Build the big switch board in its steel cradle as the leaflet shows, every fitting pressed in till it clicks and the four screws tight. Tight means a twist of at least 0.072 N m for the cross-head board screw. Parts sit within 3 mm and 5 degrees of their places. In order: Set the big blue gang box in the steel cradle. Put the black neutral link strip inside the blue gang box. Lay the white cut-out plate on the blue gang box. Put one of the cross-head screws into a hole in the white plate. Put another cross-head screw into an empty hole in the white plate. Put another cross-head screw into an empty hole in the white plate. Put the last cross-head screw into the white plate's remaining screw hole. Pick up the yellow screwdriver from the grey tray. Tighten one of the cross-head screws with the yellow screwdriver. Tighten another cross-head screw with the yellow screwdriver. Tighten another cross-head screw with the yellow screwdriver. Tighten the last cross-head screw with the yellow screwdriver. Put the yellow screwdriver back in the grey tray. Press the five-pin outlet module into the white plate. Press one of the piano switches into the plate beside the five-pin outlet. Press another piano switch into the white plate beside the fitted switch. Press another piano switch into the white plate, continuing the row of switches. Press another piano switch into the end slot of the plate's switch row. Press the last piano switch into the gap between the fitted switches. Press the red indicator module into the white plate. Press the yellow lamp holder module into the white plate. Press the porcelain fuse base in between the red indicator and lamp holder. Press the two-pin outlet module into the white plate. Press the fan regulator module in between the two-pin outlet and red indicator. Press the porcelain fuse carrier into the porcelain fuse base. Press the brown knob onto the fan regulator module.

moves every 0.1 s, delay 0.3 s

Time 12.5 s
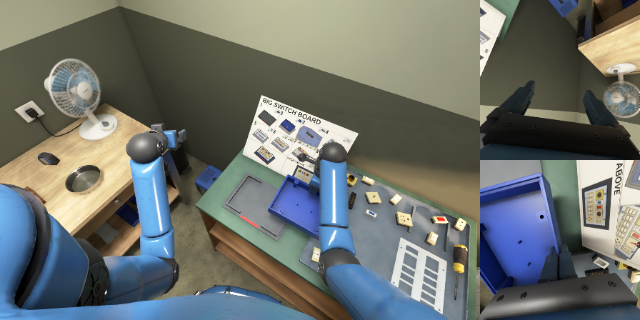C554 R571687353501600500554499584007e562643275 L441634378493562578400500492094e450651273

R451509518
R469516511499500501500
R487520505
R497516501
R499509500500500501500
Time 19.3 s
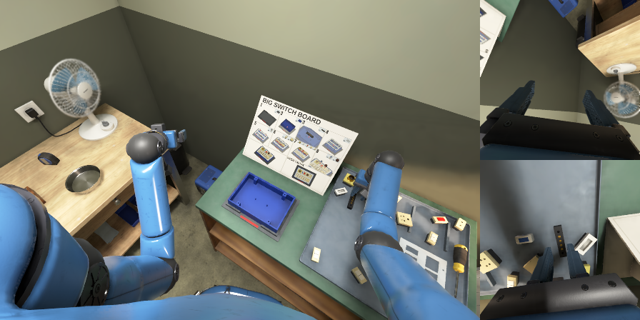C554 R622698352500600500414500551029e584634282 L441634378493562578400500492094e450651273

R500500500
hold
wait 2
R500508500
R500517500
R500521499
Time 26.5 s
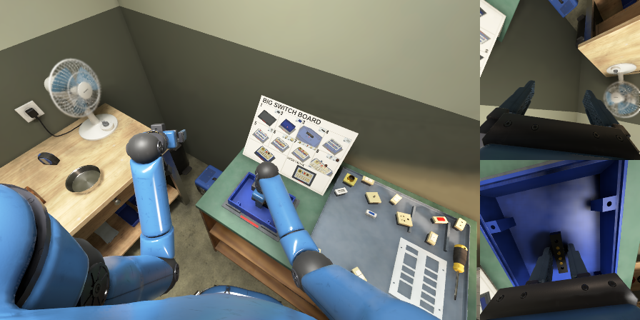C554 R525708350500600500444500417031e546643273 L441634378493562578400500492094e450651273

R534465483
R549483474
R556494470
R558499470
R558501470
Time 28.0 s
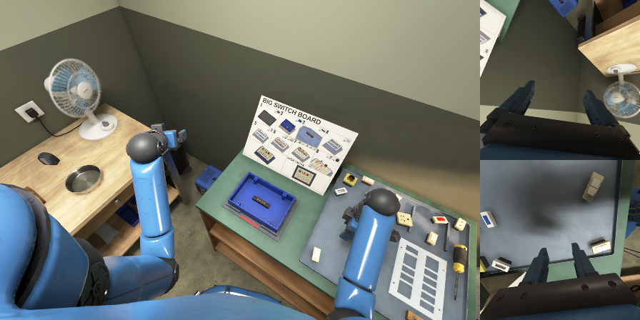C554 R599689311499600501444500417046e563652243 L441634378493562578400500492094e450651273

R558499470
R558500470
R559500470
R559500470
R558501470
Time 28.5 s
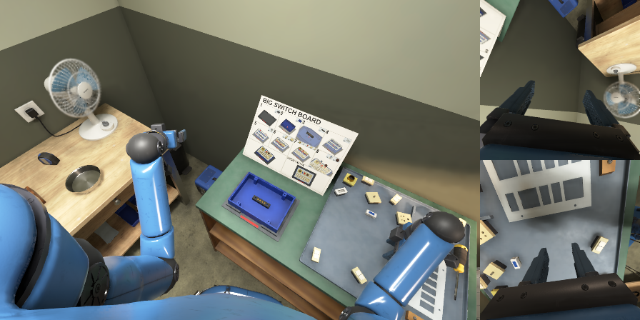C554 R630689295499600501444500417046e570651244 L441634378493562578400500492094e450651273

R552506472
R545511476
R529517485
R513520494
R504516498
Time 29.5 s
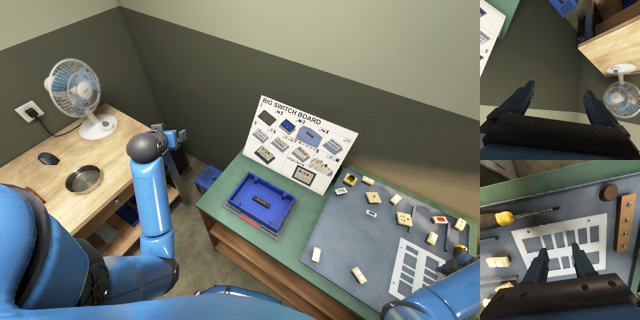C554 R665698276500600500444500417046e592645246 L442634378493562578400500492094e450651273

hold
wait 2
R500508500
R500518500
R500522500
R500522500
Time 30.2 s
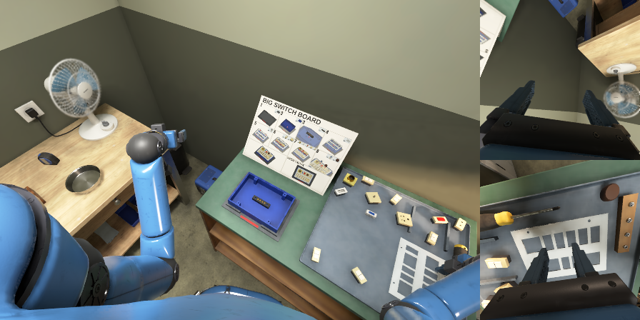C554 R666699276500600500444500417046e592645246 L442634378493562578400500492094e450651273

R500518500
R500511500
R499504500
R500501500
hold
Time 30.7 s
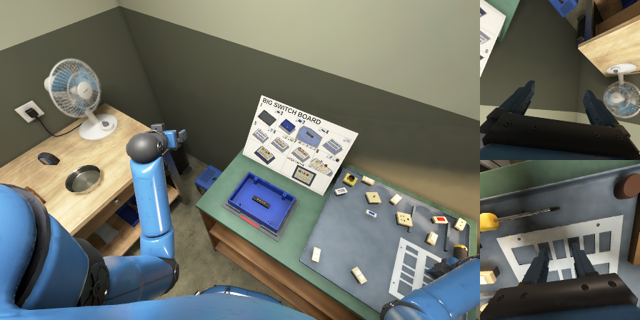C554 R665711276500600500444500417046e592645246 L441634378493562578400500492094e450651273

R500500500500500500460
R500500500500500500460
R500500500500500500460
hold
R500500499500500500465
hold
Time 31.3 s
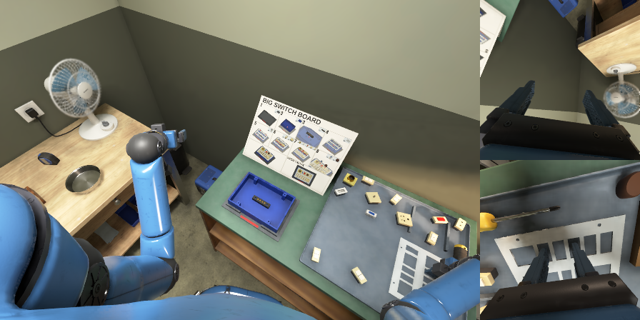C554 R665711276500600500444500417041e592645246 L441634378493562578400500492094e450651273

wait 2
R500489500
R499476501
R495460503500502500500
R488450505500504501500
R470461513500508501500
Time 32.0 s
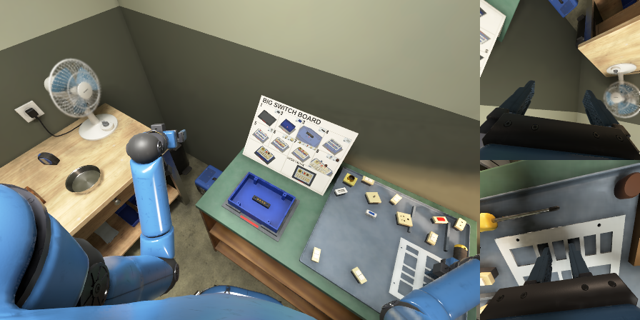C554 R665709276500600500444500417034e591645246 L441634378493562578400500492094e450651273

R452480522500511501500
R444493526499514500500
R442498527500516500500
R441500527501517501500
R442501526501518501500
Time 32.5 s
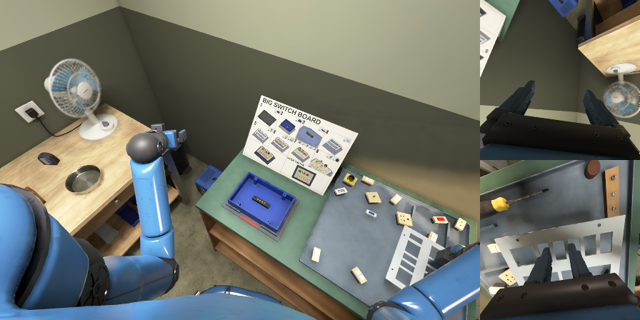C553 R652690282500600500435500424034e583648246 L441634378493562578400500492094e450651274

R442501526500520501500
R441500527500520501500
R442500528501520501500
R442500527501521501500
R441500527500522501500
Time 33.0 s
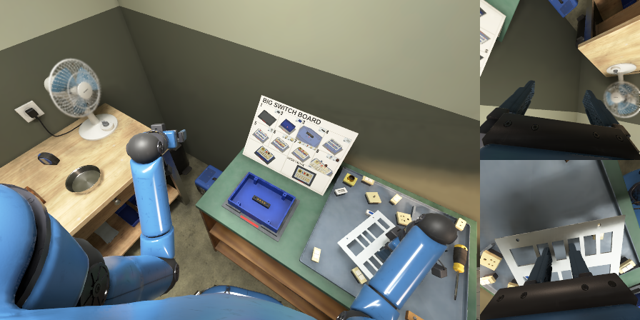C554 R621690297501600500413501450034e566652242 L441634378493562578400500492094e450651273

R441500527500522501500
R442500527501521501500
R442500527501521501500
R442500527501521501500
R441500528501520501500
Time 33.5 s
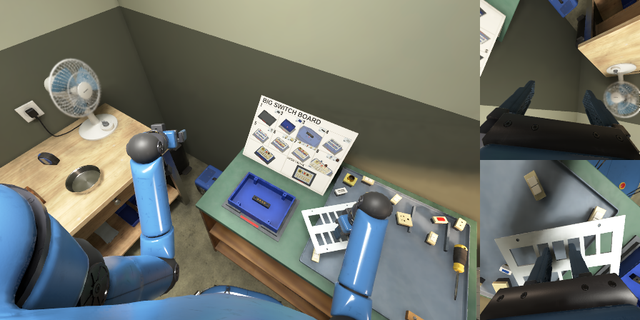C554 R589690312501600499401501488034e560653240 L441634378493562578400500492094e450651273

R441500528501519501500
R441500527500518501500
R441500527500518501500
R442499527501517501500
R446499525501514501500
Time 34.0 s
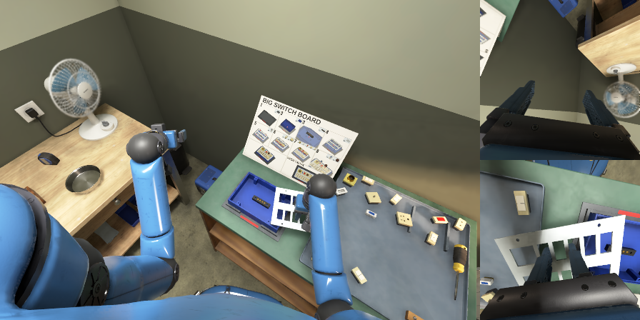C554 R557690327501600500403501526034e557652249 L441634378493562578400500492094e450651273

R452501523501511501500
R463505517501508501500
R476507511500505501500
R488508505
R497507501
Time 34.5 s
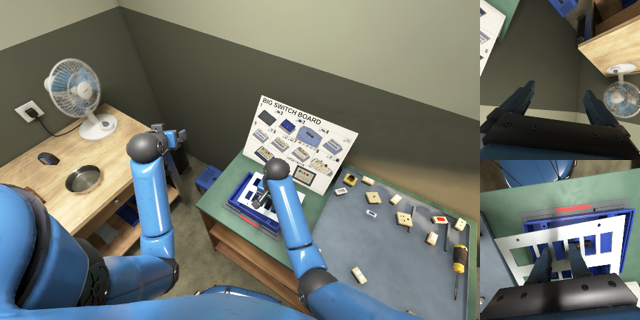C554 R527691340501600500415501552034e548647265 L442634378493562578400500492094e451651273

R500504500
R500502500
hold
hold
hold
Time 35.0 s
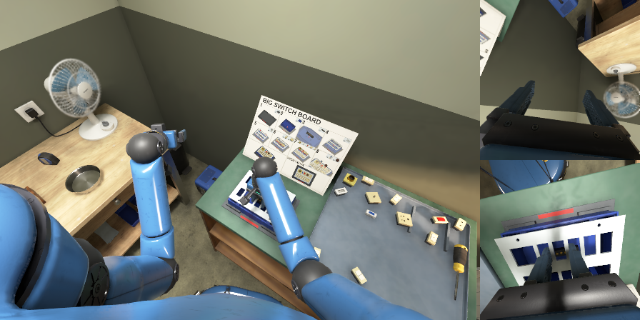C554 R521694343500600500417500556034e546645268 L441634378493562578400500492094e450651273

hold
hold
R498503500500500501500
R497507500499501502500
R498507500499501502500
R500505500500500502500
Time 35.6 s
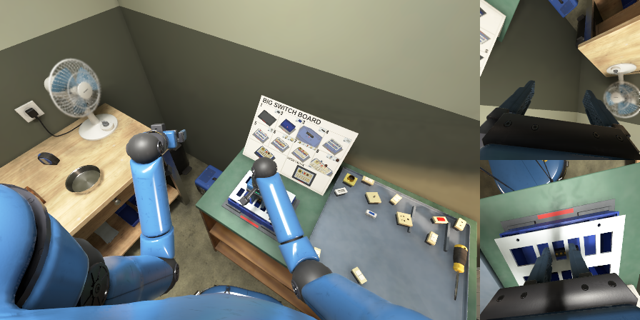C554 R521695343500600500417500556034e546645268 L441634378493562578400500492094e450651273

R500503500
R500502500
R501501499
R503500498
R502501498499500499500
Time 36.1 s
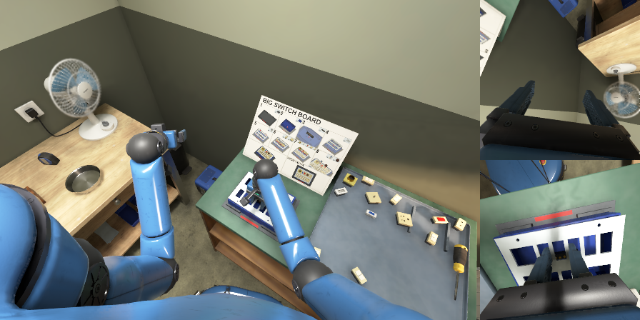C554 R520698343497600499417498556034e546645268 L441634378493562578400500492094e450651273

R501502499499500498500
R501501501
R501500503
R501501502501500499500
R500502501
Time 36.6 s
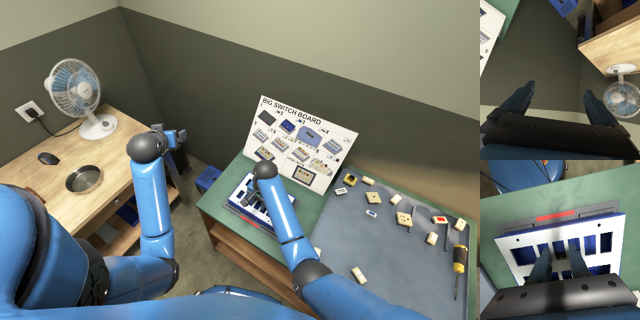C554 R521699343498600498417499556034e546645268 L441634378493562578400500492094e450651273

R499501500501500499500
R499501499501500500500
R499502499501500500500
hold
hold
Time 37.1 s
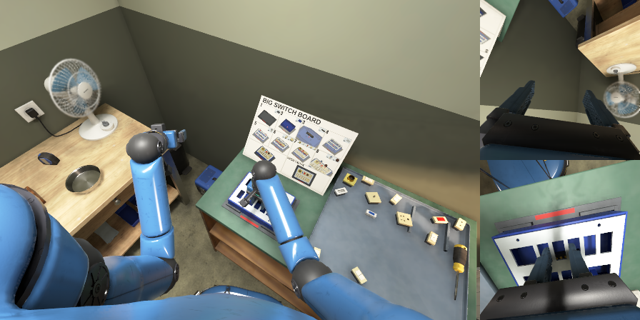C553 R521700344500600499417500556034e546645268 L441634378493562578400500492094e450651274

hold
R500500500500500500511
hold
hold
hold
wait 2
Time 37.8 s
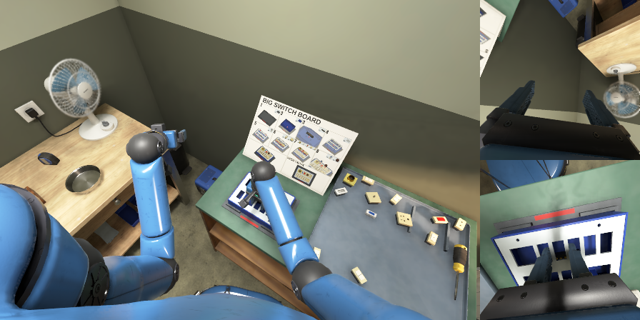C554 R521700343500600500417500556034e546645268 L441634378493562578400500492094e450651273

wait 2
R501487499
R505476497500501500479
R523475488500506500500
R542479477500511500500
R554487471500514500500
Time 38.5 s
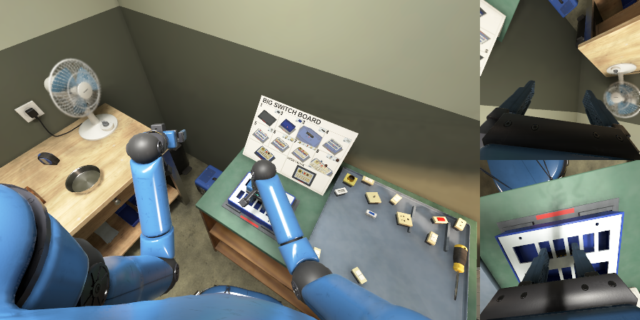C554 R521696343500600500417500556045e546645267 L441634378493562578400500492094e450651273

R559496469500516500500
R560500468500518500500
R560501468499520499500
R559501469499521499500
R559500469499522499500
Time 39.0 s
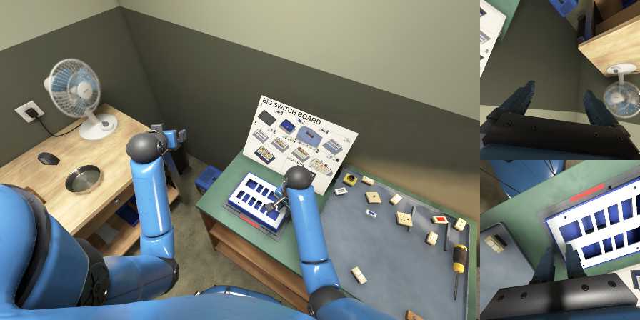C553 R546689330499600501433499574024e554650254 L441634378493562578400500492094e450651274

R560500468500522499500
R560501468500523499500
R559501466500524499500
R558500464500524499500
R556500462499524499500
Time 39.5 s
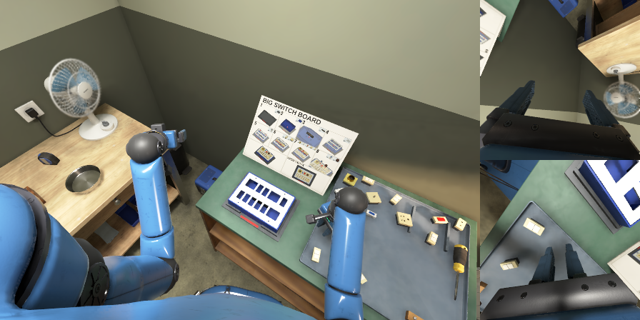C554 R579689312500600501468499595024e559653239 L441634378493562578400500492094e450651273

R554501459499524499500
R552501456499524499500
R550500454499523499500
R548500452499523499500
R546500450499522500500
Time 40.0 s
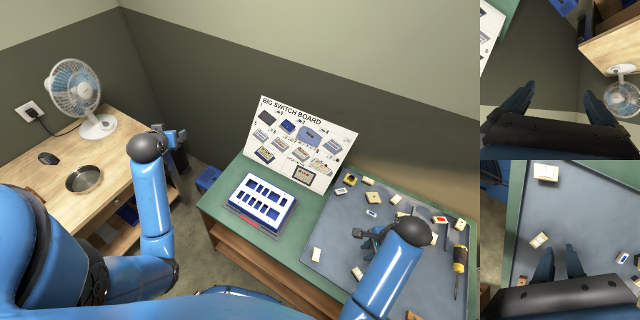C554 R610689291500600501513499599024e559653234 L441634378493562578400500492094e450651273

R545500448499521500500
R544500448499521499500
R544500448499520499500
R543501448499518500500
R541505451499515500500
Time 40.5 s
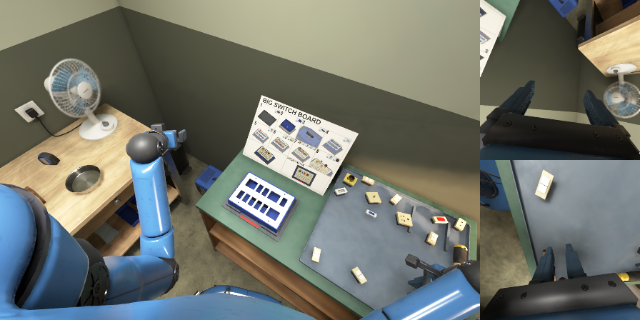C554 R635689264500600501552499585024e563653235 L441634378493562578400500492094e450651273

R537509456499512499500
R524516470499508499500
R512521485499505499500
R504518495
R501511499
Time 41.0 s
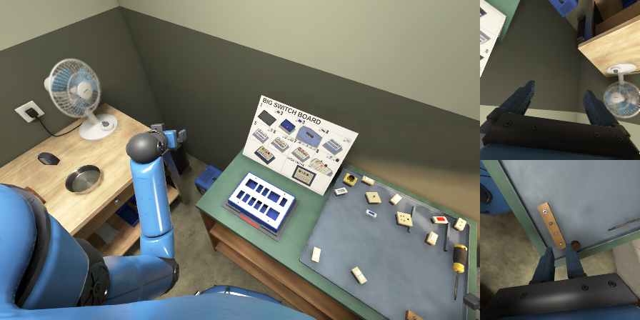C553 R656692239500600500574500567024e577651234 L441634378493562578400500492094e450651273

R500506500500500500500
hold
hold
hold
R500500500
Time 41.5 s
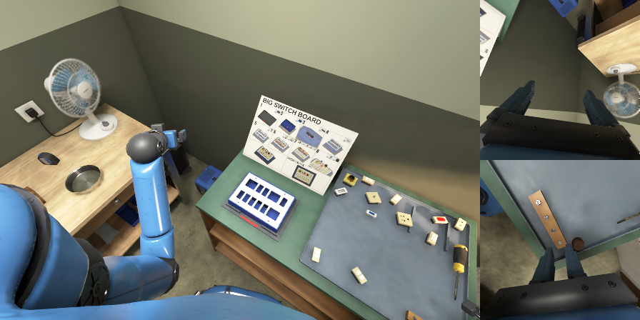C554 R658699237500600500576500565024e579651233 L442634378493562578400500492094e451651273

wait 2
R500507500
R500513500
R499516500
R499516500
R500512500
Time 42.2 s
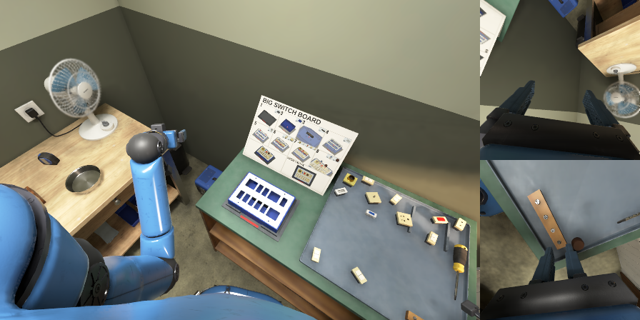C554 R658700237500600500576500565024e579651233 L442634378493562578400500492094e450651273

R500507500
R500503500
hold
hold
R500500500500500500476
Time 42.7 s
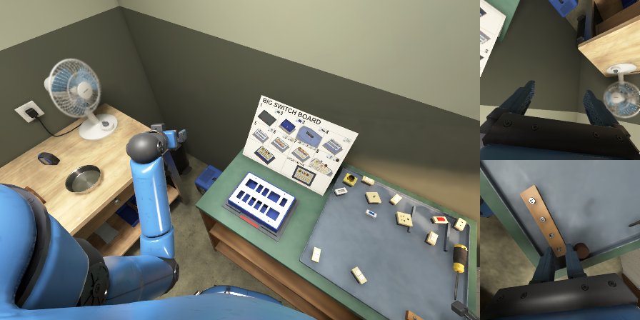C554 R658707237500600500576500565024e578651233 L441634378493562578400500492094e450651273

hold
hold
hold
hold
hold
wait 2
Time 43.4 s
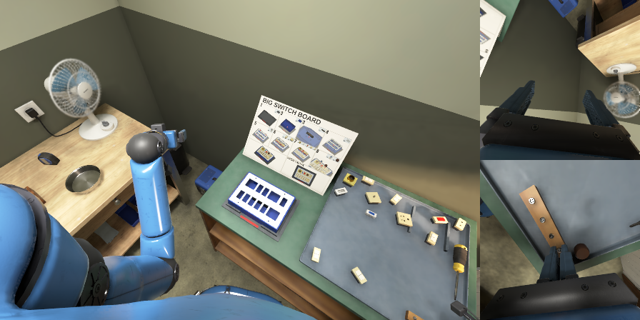C554 R658708237500600500576500565008e578651233 L441634378493562578400500492094e450651273

R500489500
R499475500500499500500
R495460505500497499500
R489452513500494499500
R476464527500489499500
R464482540500485499500
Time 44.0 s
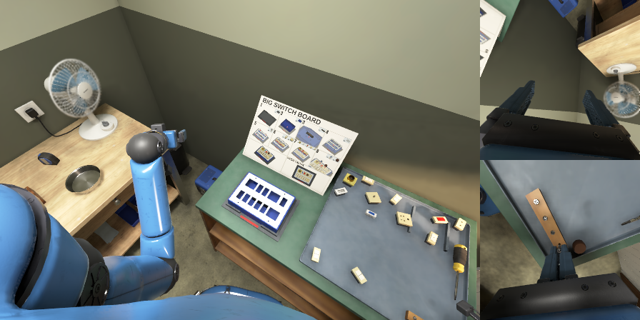C554 R657700237501600500575500566008e578651233 L441634378493562578400500492094e450651273

R458493547500483499500
R457498548501481500500
R457501548501479501500
R457501548501478501500
R457501548501477500500
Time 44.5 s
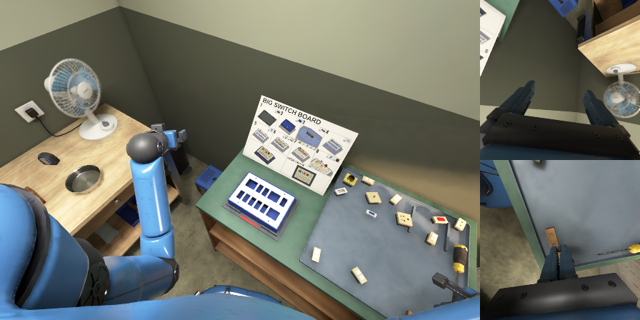C554 R641686256504600500556498583008e567652235 L442634378493562578400500492094e450651273

R456501547501477500500
R453500546501476501500
R451500544500475501500
R450500540500475501500
R447501537501475501500
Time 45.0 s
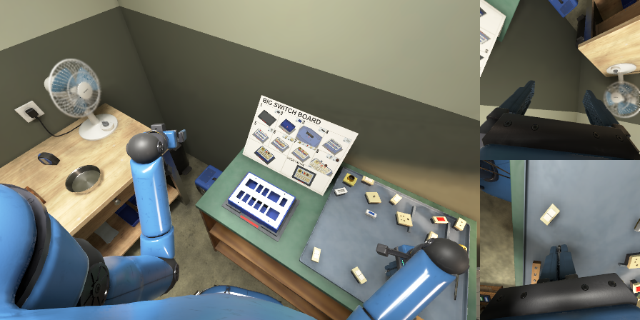C553 R617687282504600502517498599008e557653233 L441634378493562578400500492094e450651273

R445501535501475501500
R443500532500475501500
R442500529500476501500
R440501526501477501500
R439501525500477501500
